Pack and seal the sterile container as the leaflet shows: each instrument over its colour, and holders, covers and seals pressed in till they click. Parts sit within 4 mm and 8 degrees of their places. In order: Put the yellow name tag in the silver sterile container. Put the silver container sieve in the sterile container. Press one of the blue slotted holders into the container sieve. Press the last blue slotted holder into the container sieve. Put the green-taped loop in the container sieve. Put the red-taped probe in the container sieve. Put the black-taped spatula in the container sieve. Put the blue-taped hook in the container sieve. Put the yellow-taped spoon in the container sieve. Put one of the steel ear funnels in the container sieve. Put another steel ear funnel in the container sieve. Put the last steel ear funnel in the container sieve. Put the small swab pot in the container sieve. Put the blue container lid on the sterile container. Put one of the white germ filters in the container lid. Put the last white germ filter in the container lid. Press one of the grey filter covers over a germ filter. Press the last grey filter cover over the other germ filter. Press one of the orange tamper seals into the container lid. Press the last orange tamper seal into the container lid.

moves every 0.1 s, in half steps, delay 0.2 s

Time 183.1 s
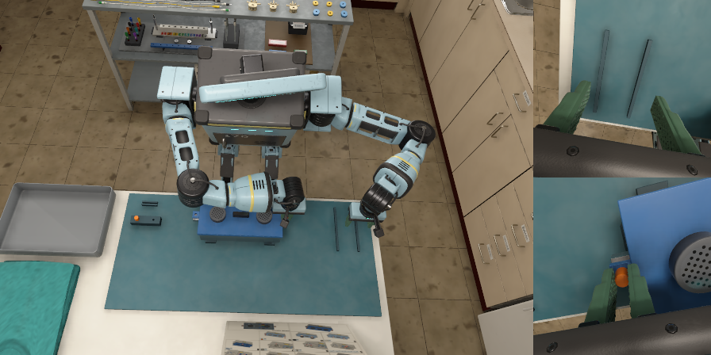C562 R537822372500600499400500501014e460760369 L601806362500600500400500502068e645761424

hold
R498518501
R498514501
R498510501
R498506501500500500512
hold
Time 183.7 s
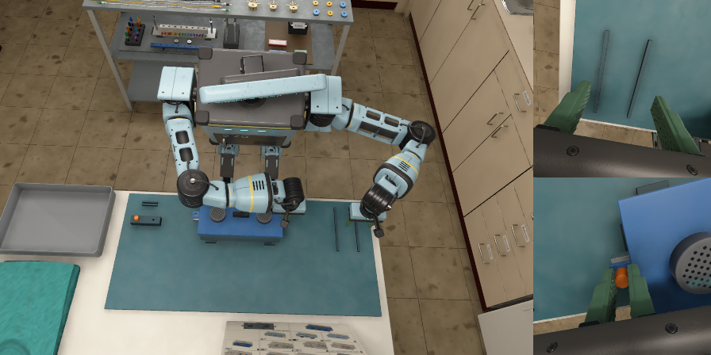C562 R537822372500600500400500501014e460761369 L601807361500600500400500502068e645761424

hold
R500500500
R500496500
R500476500
R496454499500500500504e494470498
R484456500e485470496
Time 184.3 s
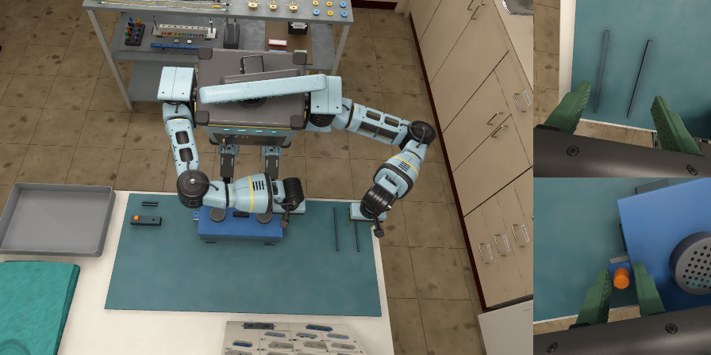C562 R537823372500600500400500501026e460761369 L601807361500600500400500502068e645761424

R465470499e465480493
R434484499e437490488
R407488498e410490487
R395494499e397494491
R392494501e395494499
